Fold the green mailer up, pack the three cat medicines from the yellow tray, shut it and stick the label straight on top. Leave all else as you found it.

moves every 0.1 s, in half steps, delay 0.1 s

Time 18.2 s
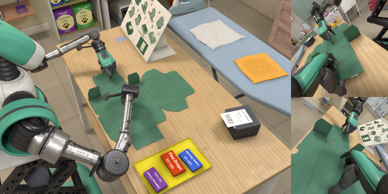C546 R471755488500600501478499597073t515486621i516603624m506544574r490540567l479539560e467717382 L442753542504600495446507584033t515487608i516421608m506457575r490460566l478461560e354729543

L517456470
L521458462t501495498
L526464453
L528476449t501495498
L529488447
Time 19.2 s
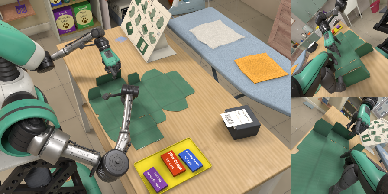C546 R471755487501600501478499597071t515488622i516603625m506544574r490540567l479539560e467717383 L450741527506600493447509584021t516475604i516421608m506457575r490460566l478461560e363729542

L494574513482500491500t500513504
L507528495487500491500t500506501
L509486487
Ri501490502 L512460486t500502500
L513456482t499501500
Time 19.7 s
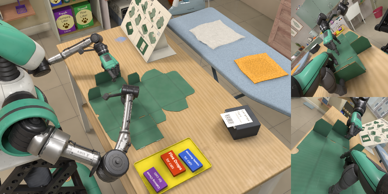C546 R471755488500600501478499597070t515488622i516601625m506544574r490540567l479539560e467717382 L449748528512598483448521583032t516486608i516421608m506457575r490460566l478461560e358733539

L516456477t499500499
L519458471499500502500t499498499
Ri501490502 L522458464503500504500t499496499
L526460457508500506500
Ri500490502 L528468453510500507500t499495498
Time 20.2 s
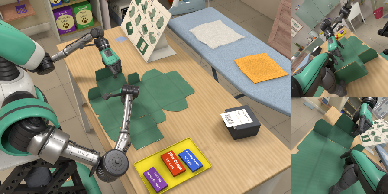C546 R471755488500600502478499597070t515487622i516601625m506544574r490540567l479539560e467717382 L452737522510598485447518583035t516489608i516421608m506457575r490459566l478461560e364731541

L526476457510500507500t499495498
L513470484510500507500t499495498
L496454516508500506500
Rt502505501 L487444534504500504500t500497499r500501500
L485446535t500499499
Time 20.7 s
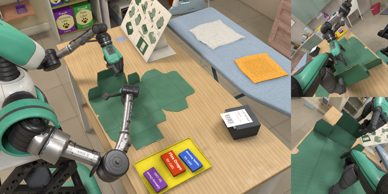C546 R471755488500600501477499597070t515487622i515601625m506544574r490540567l479539560e467717382 L454727518505600494447508584028t515482606i516421608m506457575r490460566l478461560e372726542

R502514496 L494464517t500501500e500474518
R503498495 L505484498t500502501e499480515
R502466496t502504501 L516498477t500503501r500499500
R502432496t500500501i501492502 L521502463
R498432499t499497501i500505500 L517498466
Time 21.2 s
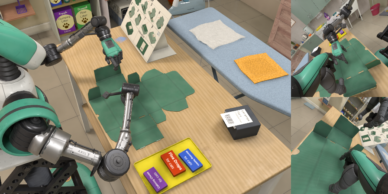C546 R471751487500600500477500597061t517492623i516592627m506544574r490540567l479539560e468716382 L455721518504600494447507584030t515484607i516421608m506457575r490460566l478461560e374721546

R498466499t499497500i500512497
Rt499498500i499512497
hold
L500502500
Ri500501500
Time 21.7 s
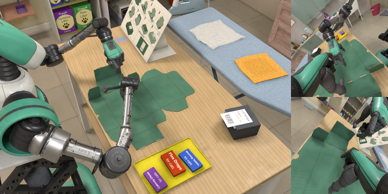C546 R471745487500600500478500597072t515488623i515605624m506544574r490540567l479539560e469713383 L456721515504600494447507584030t515484607i516421608m506457575r490460566l478461560e376721545

hold
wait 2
R499494457504490502500t500504501i500496501 L500502500t499505506i499496507
R497488416506482501500t500509501i500490501 L501506494500498500500t500509512i499490515
R497486389508478502500t500511501i500488501 L513528466504492502500t500512515i499486516
R495490388507478504500t500512499i500491499 L526554435507484504500t500516512i500484510
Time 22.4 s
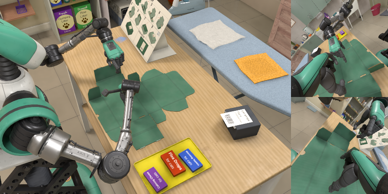C546 R471743480500600502472498596064t515492624i515599626m506544574r490540567l479539560e468713375 L456722515504600494447507584037t515489613i515416616m506457575r490460566l478461560e376721545

R495502390504484504500t500511495i500491491e467468392 L536572419506480505500t502516505i501488503
R494514392503490504500t499512488i500489484 L535576421506480505500t501514500i501489499
R490526394t501512487i501491489 L529584434505484503500t500508498
R488536403t500511497i500492499m500500498r500501498l500500499 L521592448504488502500
R490558430t500500497i500500498m501500500r500501500l500501500 L512588472502492501500t499502500
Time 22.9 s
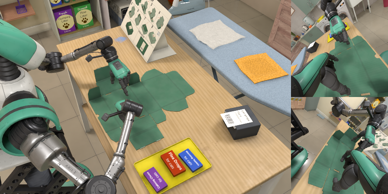C546 R469744453498600507461493592035t515512614i515580612m506544574r490540567l479539560e459705349 L464738498500600499435501576069t516510623i515395624m506457575r490460566l478461560e378728538

R496576460t500503496i500498498 L504576491
R498572486t501513492i502488494m500500498r500500498l500500499 L500558500
R500548496t500499496i500501497m499500500r500499500l500499500 L499542502
R500522500t500501501i500499499r500500499 L500522500
Rt501495498i500503498m500500502r500500501
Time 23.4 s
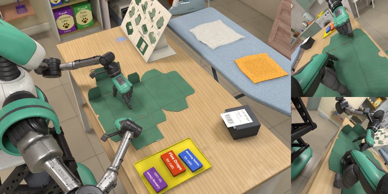C546 R468758444497600507461492592020t516523608i516572609m506544573r490540565l478539559e453703341 L466754494501600499432501573073t515514623i515394624m506457575r490460566l478461560e375733534

Rt500492500i499506499 Li500501500
Rt500490500i499507499 Lt501498501
Rt500490501
R503510499t501489500
R496508512i500499500 L499522502t501497501
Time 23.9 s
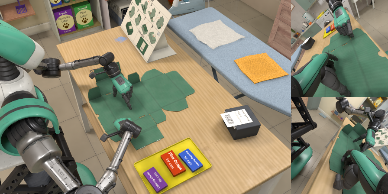C546 R467759443498600506461493592028t515520607i516580607m506544575r490540566l478539559e453703342 L465754494501600500432501573074t515514622i515394623m506457575r490460566l478461560e375733534

R489506526t502490500 L499526502
R489506526501498503500i500498500 Lt501496501
Li501501500
R499500506t502499498 Li502502501
R500490504t502500498 Lt502495502i502504501
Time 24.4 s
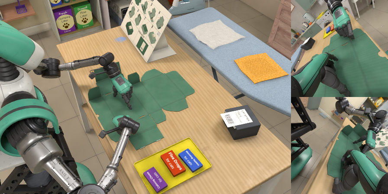C546 R466758447498600506460494592037t516510608i516579607m506544575r490540566l478539559e455705344 L465754494502600499432502573073t514514622i514394623m506457575r490460566l478461560e375733534

R499476506502500501500t501501498 Li502505502
R497464510t501502497 Li501507502
R494456517t500503497 Li501509503
R490454524t500504497 Lt501493502i501510503
R483454534t499505497 Li501511503
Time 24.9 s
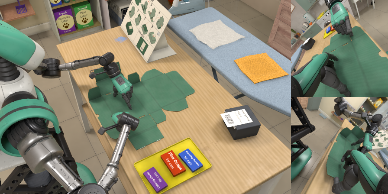C546 R465752448498600506460493592036t517511608i516579607m506544575r490540566l478539559e455704344 L466754494502600499432502573073t515514622i515395623m506457575r490460566l478461560e374733534

R479460541 Lt502492502i501512503
R475468550t499505496 Li502513503
R472480555e525518544 L497526505t502494502
R471492559t499503497 Lt502497501
R473502558t499499498 Lt502500500
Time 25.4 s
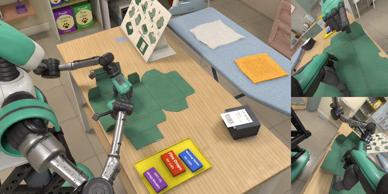C546 R460742456498600506460493592028t516518606i516579607m506544575r490540566l478539559e460706352 L466754494503600499432503573072t515514621i515396624m506457575r490460566l478461560e374733534

R474510556t499497499 Lt501503499
R475516555t499496500
R476524548t499495500 Lt500502500
R479530543t500495500 Li501512503
R487538531
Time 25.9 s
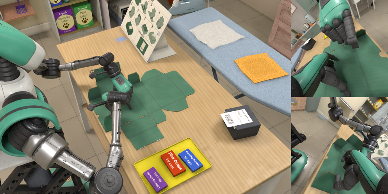C546 R453744470497600506460493591028t515518606i516579607m506544575r490540566l478539559e464713364 L466754494503600498432503573074t515516620i516397624m506457575r490460566l478461560e374734534

R493546519t500496499
R497548510t500497499
R498544508t500497499
R501530507 Lt500501500
R501518503
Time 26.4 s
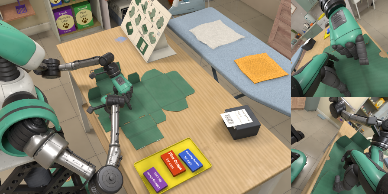C546 R451755474497600506460493591031t515515607i516579607m506544575r490540566l478539559e463718368 L466754494503600498432503573074t515516621i515397624m506457575r490460566l478461560e374734534

hold
R502508501t501498499 Lt500500499
R507486495
R512460486
R521436468t501499499
